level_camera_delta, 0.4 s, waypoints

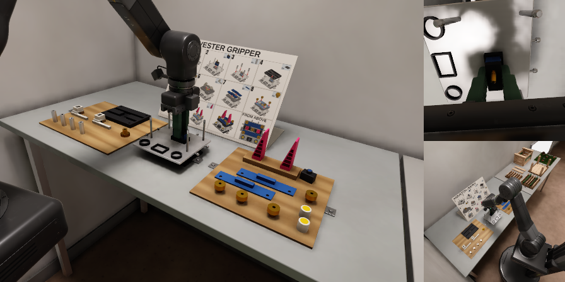R -62 341 676, 0 100 0, 51 0 86, 19. Base. Camera 399, 3 47 88, 100 -7 0

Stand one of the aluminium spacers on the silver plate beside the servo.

R500496500500500500511 B500500500
